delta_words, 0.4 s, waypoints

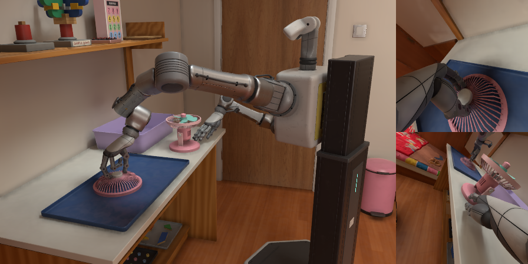R 65 594 1738, -4 100 -3, -74 -5 -67, 39, tips 30 105 101, 29 155 104, 5 166 110, -19 157 105. L -324 533 1207, 0 100 0, 77 0 64, 47, tips 13 -19 134, 26 -82 136, 7 -83 135, -11 -43 71. Base. Camera 594, -1 30 95, 100 3 0

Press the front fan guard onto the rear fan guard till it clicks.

R right 1 down 6 tipaway 2 tipright 2 close 14t500499501i500501501m500490510r501499500 L left 1 down 1 tipaway 0 close 9t501495500i500506500m500505500r500500500 B500500500
